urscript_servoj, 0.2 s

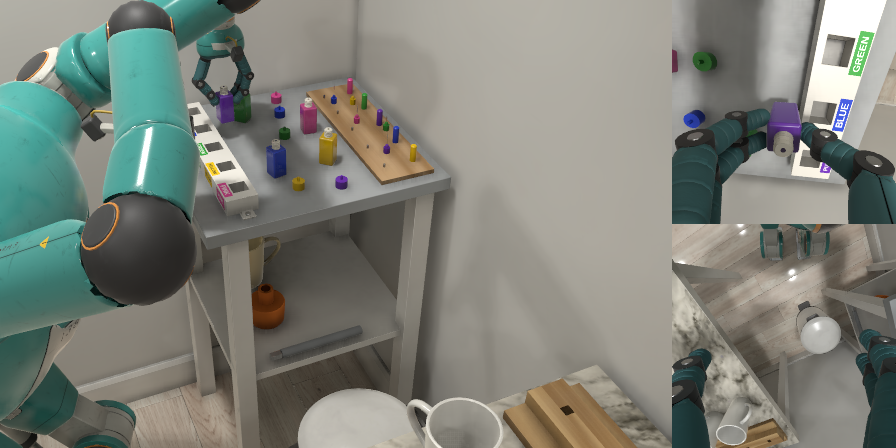R joints 144 57 -62 122 130 -98 14, 299 -55 241, 0 0 -100, 0 100 0, 126, tips 0 -75 146, 12 74 147, -12 74 147. L joints 151 30 108 119 -117 -68 -80, 299 521 92, 1 0 -100, -88 -48 0, 23, tips 0 21 145, 12 -20 146, -12 -20 146. Torso joints 360. Base. Camera 504 -875 847, 1 80 -60, 100 0 2
servoj([2.5099, 0.9922, -1.0873, 2.1236, 2.2704, -1.7125, 0.2388]) # right
rq_move(0) # right
set_thumb([0.000, -0.075, 0.146]) # right
set_index([0.012, 0.074, 0.147]) # right
set_middle([-0.012, 0.074, 0.147]) # right
servoj([2.6397, 0.5232, 1.8856, 2.0827, -2.0344, -1.1933, -1.3941]) # left
rq_move(208) # left
set_thumb([0.000, 0.021, 0.145]) # left
set_index([0.012, -0.020, 0.146]) # left
set_middle([-0.012, -0.020, 0.146]) # left
set_torso([0.360])
set_base([0.000, 0.000, 0.0000])

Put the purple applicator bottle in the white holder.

servoj([2.6603, 0.6253, 1.8121, 2.0677, -2.0743, -1.1896, -1.5127]) # left
rq_move(238) # left
set_thumb([0.000, 0.011, 0.142]) # left
set_index([0.012, -0.013, 0.144]) # left
set_middle([-0.012, -0.013, 0.144]) # left
set_base([0.000, 0.000, 0.0001])
